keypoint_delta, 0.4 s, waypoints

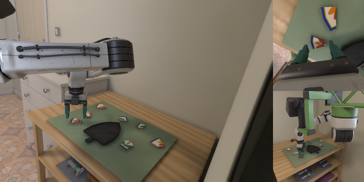R -249 417 699, 0 100 0, 98 0 20, 69. Base. Camera 1270, 5 33 94, 99 -14 0

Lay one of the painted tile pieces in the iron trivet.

R500519500500500501500500500 B500500500
